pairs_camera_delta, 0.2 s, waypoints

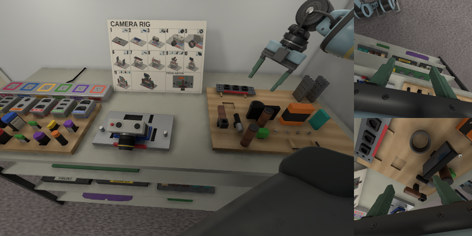R 307 -132 538, -33 71 62, 66 64 -39, 78. L -355 129 153, 1 68 73, -100 2 0, 70. Base. Head -27 47. Camera 466, 0 -69 -73

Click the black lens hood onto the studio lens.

R: position x=+30 y=+20 z=+40 rotation rx=-6.0 ry=+2.8 rz=-0.6 | L: position x=+0 y=+0 z=+0 | base forward=+0 left=+0 turn_left=+0.0
